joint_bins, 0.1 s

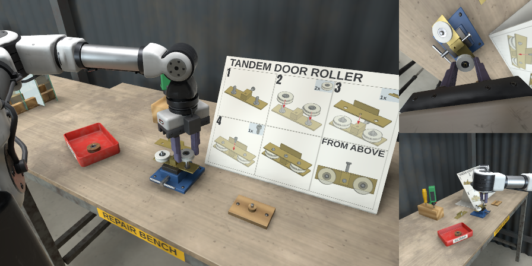R joints -34 97 90 126 84 86 48, 582 -186 941, 0 0 -100, 66 -75 0, 39. Torso joints 660. Base. Camera 43 -295 1338, 84 12 -53, 11 -99 -4

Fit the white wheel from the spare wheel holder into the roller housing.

128 127 129 128 129 127 128 68 128 128 128 128
